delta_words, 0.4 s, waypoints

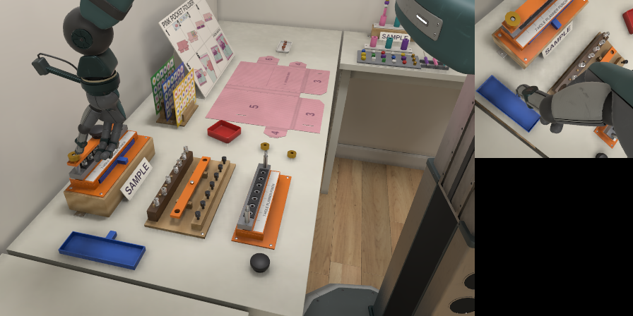R -260 449 592, -14 80 -58, 19 60 78, 0, tips 64 51 111, 21 45 120, 5 43 114. Base. Camera 1486, 0 60 80, 100 0 0

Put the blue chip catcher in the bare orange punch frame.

R down 9 tipaway 0i500500500m500500500 B500500500
